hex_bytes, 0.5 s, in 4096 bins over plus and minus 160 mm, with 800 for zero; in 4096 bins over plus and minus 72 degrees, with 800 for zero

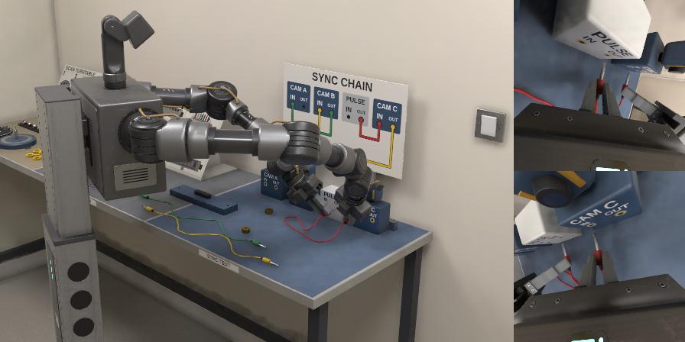R 283 873 1993, -3 83 55, 65 44 -62, 12. L 216 874 2060, 67 73 -13, 57 -62 -54, 12. Base. Camera 1745, 0 34 94, 100 0 0

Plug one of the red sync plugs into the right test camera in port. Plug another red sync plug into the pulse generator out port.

8917F4822800800800FFF88A8108387F27FE80EFFF800800800
